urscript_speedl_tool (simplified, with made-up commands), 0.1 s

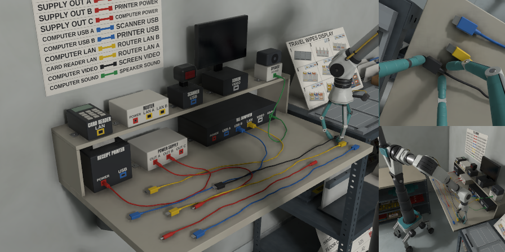R 534 755 1511, 2 100 2, -79 3 -61, 34, tips 0 -39 200, 13 7 200, -13 8 200. Base. Camera 1621, 0 42 91, 100 1 0

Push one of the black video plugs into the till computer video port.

speedl(in_tool([0.000, 0.000, 0.000, 0.00, 0.00, 0.00]), a=5)
rq_move(207)
set_thumb([0.000, 0.018, -0.002])
set_index([0.000, 0.000, 0.000])
set_middle([0.000, 0.000, 0.000])
set_base([0.000, 0.000, 0.00])
